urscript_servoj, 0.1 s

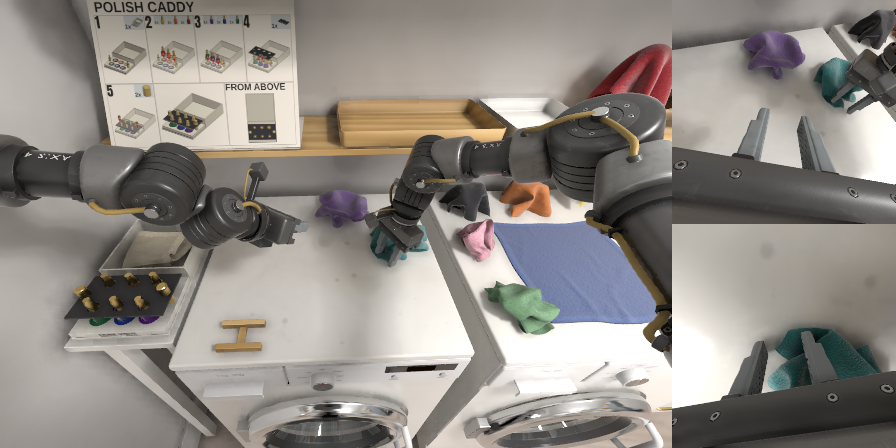R joints 102 17 -126 78 -50 22 -146, 616 -158 21, 1 18 -98, 85 51 10, 40. L joints 105 29 -107 120 -42 -35 -43, 586 59 168, 65 -44 -62, -56 -83 0, 33. Torso joints 704. Base. Head -3 41. Camera 134 -4 558, 75 -4 -66, -5 -100 0
servoj([1.7817, 0.2921, -2.1997, 1.3580, -0.8717, 0.3875, -2.5425]) # right
rq_move(163) # right
servoj([1.8259, 0.5037, -1.8685, 2.0932, -0.7386, -0.6139, -0.7570]) # left
rq_move(179) # left
set_torso([0.704])
set_base([0.000, 0.000, 0.0000])
set_head([-0.0520, 0.7204])

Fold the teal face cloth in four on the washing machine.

servoj([1.7738, 0.2902, -2.2019, 1.3529, -0.8673, 0.3837, -2.5446]) # right
set_head([-0.0506, 0.7195])
